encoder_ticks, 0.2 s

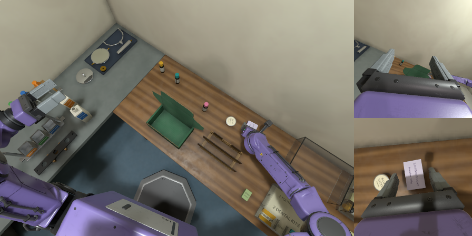R joints 89 53 57 93 33 48 67, 613 -321 59, 57 -10 -82, -17 -99 0, 80. L joints 164 -6 -70 140 142 -127 108, 369 411 465, 92 -39 -7, -33 -86 38, 94. Torso joints 816. Base. Camera 274 -57 958, 28 13 -95, 36 -93 -3
3066,2650,2700,3108,2419,2595,2809,80,3909,1981,1246,3643,3665,600,3275,94,816,0,0,2048

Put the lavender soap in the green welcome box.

3049,2630,2704,3072,2428,2576,2811,80,3909,1981,1247,3643,3665,600,3275,94,816,0,0,2048
